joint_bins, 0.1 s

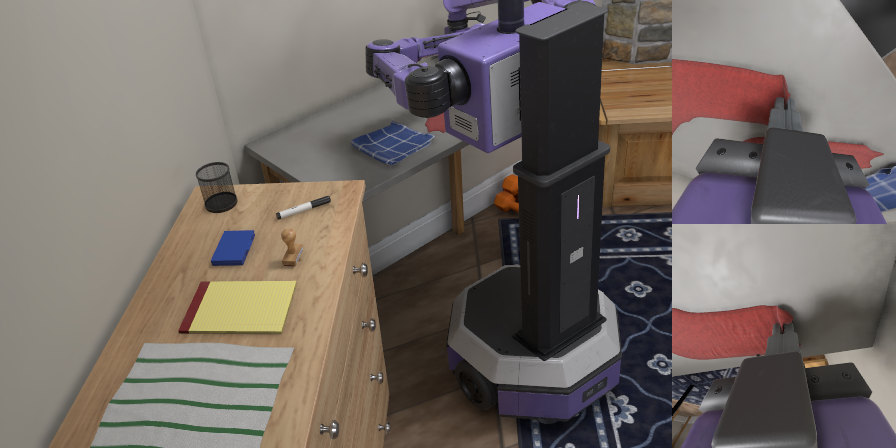R joints 95 33 65 54 -44 -91 -46, 650 -282 82, -6 0 -100, 100 0 -5, 4. L joints 88 -7 80 88 -67 -95 -22, 375 -135 82, 5 -5 -100, -54 84 -7, 3. Torso joints 633. Base. Camera -1177 1186 1093, 74 -36 -57, -52 -84 -14

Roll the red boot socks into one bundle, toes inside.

128 128 128 128 128 128 128 3 128 128 128 128 128 128 128 11 128 128 128 128
